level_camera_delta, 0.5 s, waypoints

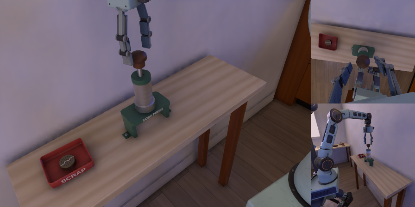R -73 315 562, 0 100 0, 48 0 88, 80. Base. Camera 597, -5 67 74, 100 8 0

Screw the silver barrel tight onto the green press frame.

R536460453500472500500 B500500500
